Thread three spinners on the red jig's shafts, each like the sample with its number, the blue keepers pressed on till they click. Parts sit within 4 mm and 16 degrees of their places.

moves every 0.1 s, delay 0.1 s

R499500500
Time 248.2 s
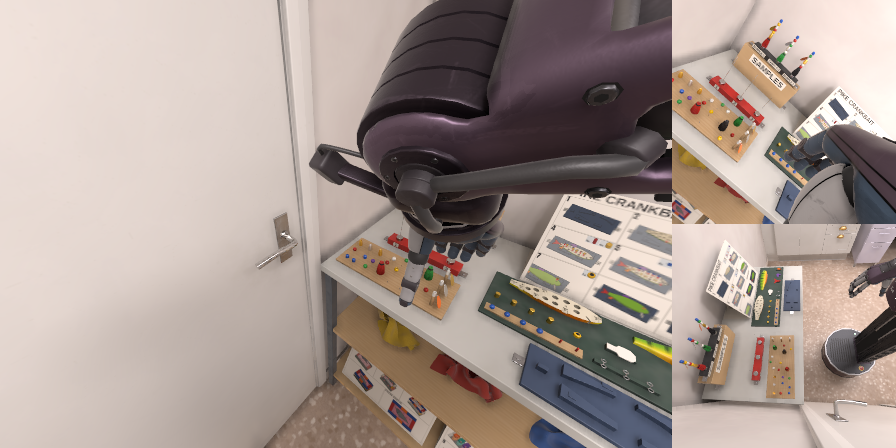C534 R526548299500600500566500575080t513490603i518589604m503590605r489590602l476588586e556487233 E542535

hold
Ri501500500r500491501l500498501
Rm501500500r500464495l502480506
Ri502500500m502500500r502446473l505455497
Rr502455456l506448474
Rl504465460
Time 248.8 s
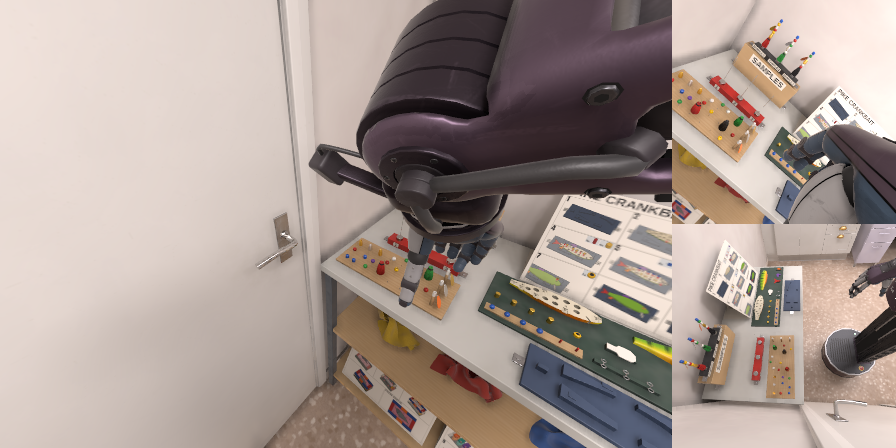C534 R526548299500600500566500575080t513490603i519589604m504590605r489555597l478568591e556487233 E542535

hold
Rl500499486
Rr500500498l501500498
Rr500500498l501500498
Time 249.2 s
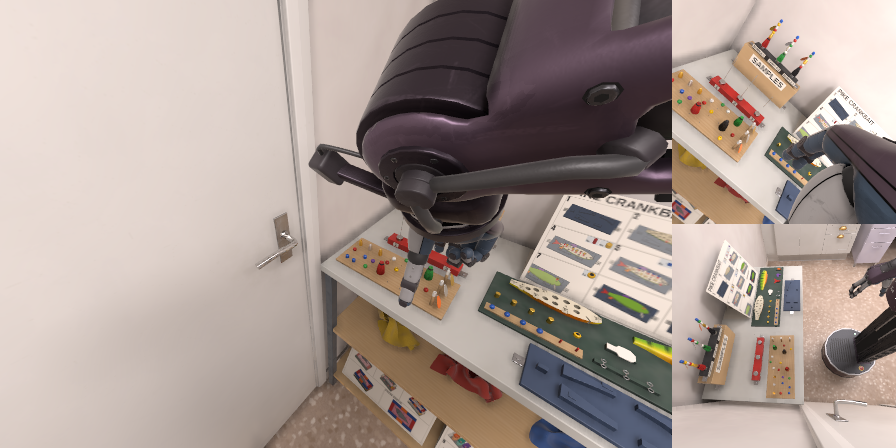C534 R526548299500600500566500575080t513489603i520589604m505590605r491533559l482532552e556487233 E542535

Re500497501
R500501500r500500498e500494502
Rl500500499e500492504
Re499490505
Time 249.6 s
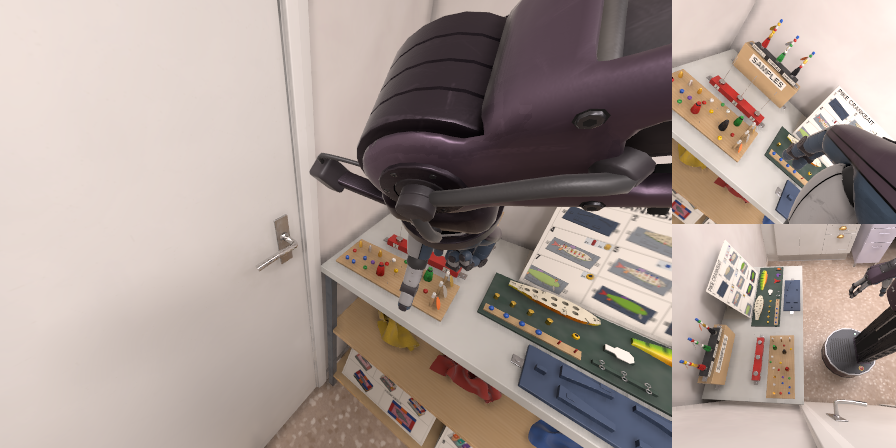C534 R526550299500600500566500575080t513489603i520589604m505590605r491533557l483532551e556488233 E542535

Rr500500499e498488505
Re498486506
Rr500501499e498484508
R499501501e498483509
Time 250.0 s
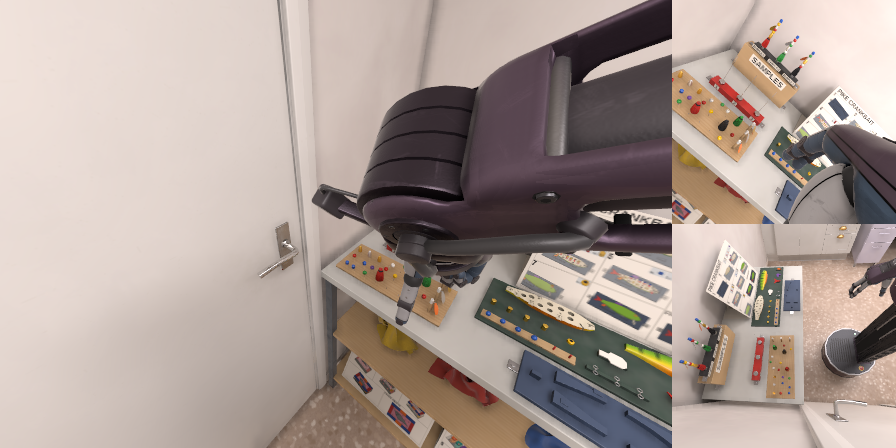C534 R526556299500600500566500575080t513489603i520589604m505590605r491533556l482532550e555489235 E542535

Re497483509
Re497483509
Re497483509
Re496483510
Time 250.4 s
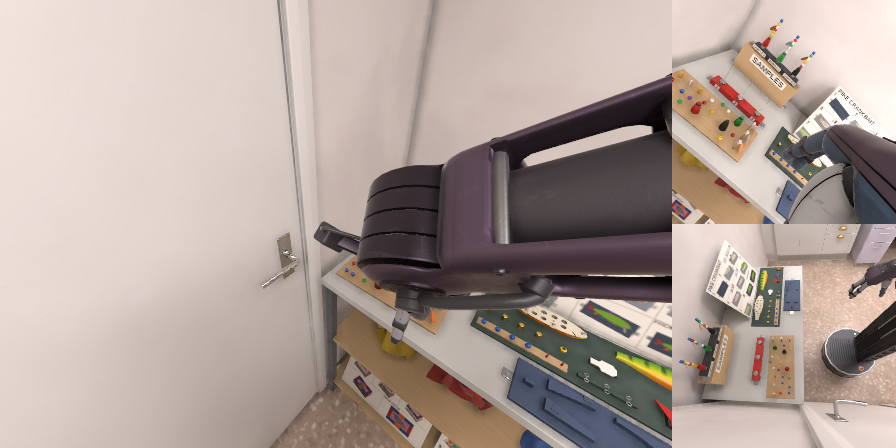C534 R526566300500600500566500575080t513489603i520589604m505590605r492534556l482532550e554491239 E542535

Re496483510
R499499500e496485510
Re496487509
Re497489508
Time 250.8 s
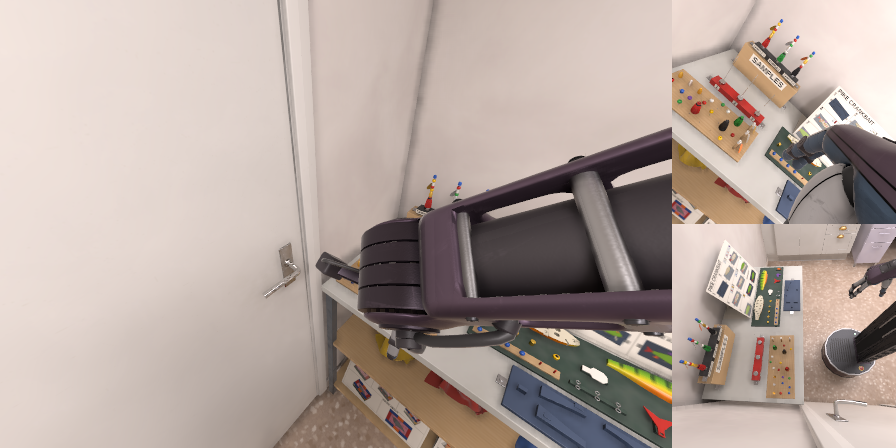C534 R526574299500600500566500575080t513489603i520589604m505590605r492534556l482532550e552492243 E542535

Re497491507
Re498492505
R500499500
Re500497502
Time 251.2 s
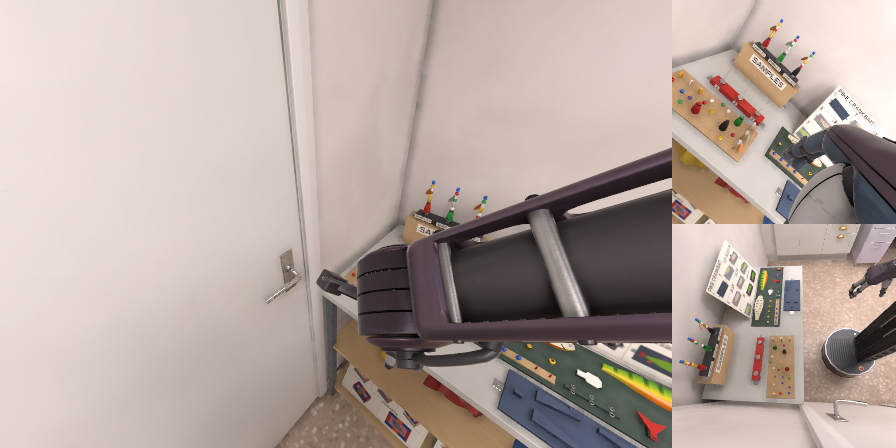C534 R526579299500600500566500575080t513489603i520589604m505590605r492534556l482532550e551493246 E542535

hold
hold
R499500500
hold
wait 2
